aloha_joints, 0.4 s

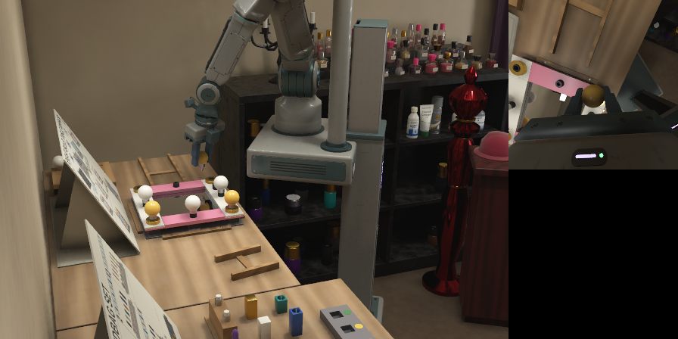R joints -92 33 -49 142 43 17 39, 308 208 99, 19 -11 -98, -52 -85 0, 37. Torso joints 559. Base. Camera -247 1867 760, 22 -90 -37, -97 -23 0
[-1.605, 0.570, -0.857, 2.475, 0.742, 0.304, 0.679, 0.33, 0.559, 0.000, 0.000, 0.000]

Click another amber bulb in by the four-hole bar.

[-1.696, 0.570, -0.888, 2.514, 0.760, 0.304, 0.768, 0.25, 0.559, 0.000, 0.000, 0.000]
